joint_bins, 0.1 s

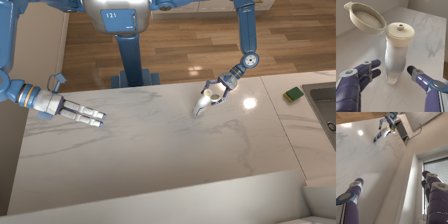R joints 135 5 57 56 -74 -71, 707 -77 352, 19 82 -54, 53 38 76, 126, tips 0 -73 146, 12 73 147, -12 73 147. L joints 146 60 86 6 -52 -14, 571 390 134, 38 -68 -62, -87 -49 1, 57, tips 0 42 146, 12 -32 146, -12 -32 146. Torso joints 774. Camera 939 77 837, -41 13 -90, 15 99 7

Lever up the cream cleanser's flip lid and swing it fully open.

128 128 128 128 128 128 255 128 129 128 128 128 128 128 128 128 143 140 125 107 119 142 246 128 136 128 128 120 127 128 120 127 128
